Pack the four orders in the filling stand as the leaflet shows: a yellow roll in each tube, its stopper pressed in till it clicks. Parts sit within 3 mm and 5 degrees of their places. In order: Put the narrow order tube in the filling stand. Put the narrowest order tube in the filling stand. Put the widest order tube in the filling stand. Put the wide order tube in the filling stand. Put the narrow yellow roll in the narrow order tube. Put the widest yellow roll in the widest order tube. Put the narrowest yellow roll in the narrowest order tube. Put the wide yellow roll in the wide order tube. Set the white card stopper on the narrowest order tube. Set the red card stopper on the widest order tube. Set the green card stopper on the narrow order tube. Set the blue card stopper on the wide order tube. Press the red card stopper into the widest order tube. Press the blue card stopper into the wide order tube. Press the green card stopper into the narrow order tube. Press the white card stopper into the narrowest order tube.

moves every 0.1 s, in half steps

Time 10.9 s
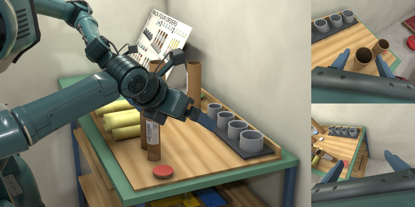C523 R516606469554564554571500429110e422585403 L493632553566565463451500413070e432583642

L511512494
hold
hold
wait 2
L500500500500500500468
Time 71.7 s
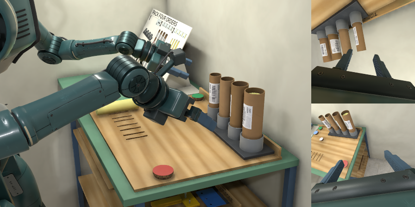C523 R517606469554564554571500429110e423585403 L522624603589546498525456586057e408611634

L409522516576530525500
L413524516574532526500
L413526516572538530500
L411526517569542531500
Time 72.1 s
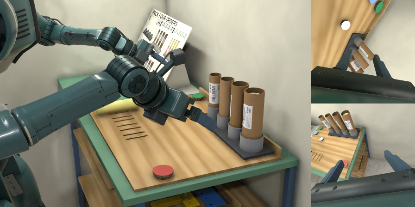C523 R517606469554564554571500429110e423585403 L503629606578562505554428542057e402599648

L408526518566544534500
L408528518562548534500
L409528516559552535500
L407530515554556536500
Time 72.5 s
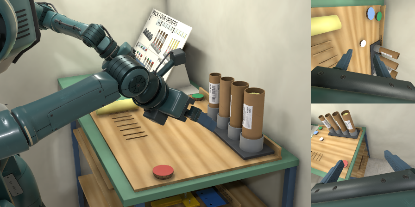C523 R517606469554564554571500429110e423585403 L483635610563577511577438485057e396586656

L405532515550558536500
L404532516546560536500
L405530515541564537500
L406530513537566537500
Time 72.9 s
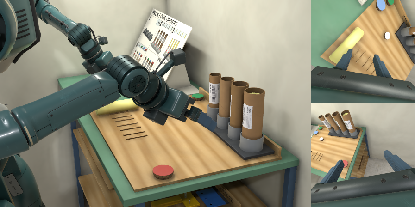C523 R517606469554564554571500429110e423585403 L462641613546588512569473433057e389575660

L411528511531564535500
L419526512526562532500
L440520508517548527500
L459514505510532517500
